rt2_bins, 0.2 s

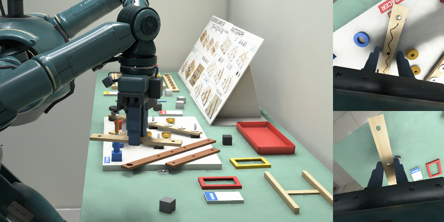R 307 -411 139, -1 -1 -100, 25 97 -1, 24. L 328 -12 22, 0 0 -100, 64 77 0, 38. Base. Camera 260 -1401 442, 10 96 -25, 100 -10 2

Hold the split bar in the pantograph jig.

0 128 128 128 128 128 128 212 128 128 128 128 128 128 209 128 128 128
